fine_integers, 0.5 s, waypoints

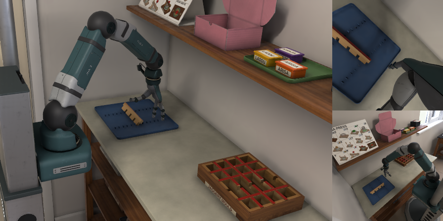R 474 231 125, -60 2 -80, 80 -3 -60, 96, tips 15 -36 106, 26 116 120, 4 149 105. Base. Camera -215 -1279 908, 42 80 -42, 89 -45 5
47369,23078,12506,-18761,-18134,6127,9600,1481,-3642,10635,2595,11593,11984,400,14950,10547,0,0,0

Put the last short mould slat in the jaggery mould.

45746,34127,11170,-12591,-24269,8106,9600,1533,-3639,10630,2636,11673,11939,369,14983,10517,-4,0,2
